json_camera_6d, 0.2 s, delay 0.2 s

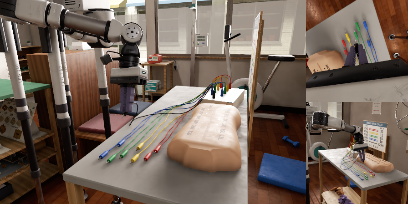R -82 18 673, -7 100 -5, -84 -3 54, 10. Base. Camera 1130, -3 -96 -30
{"arm": {"position": [-0.082, 0.018, 0.673], "rotation": [-0.537, -0.078, -0.840, -0.841, -0.032, 0.541], "gripper": 0.010}, "base": [0.000, 0.000, 0.000]}

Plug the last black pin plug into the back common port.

{"arm": {"position": [0.026, -0.007, 0.734], "rotation": [-0.654, 0.296, -0.696, -0.739, -0.056, 0.671], "gripper": 0.000}, "base": [0.000, 0.000, 0.000]}
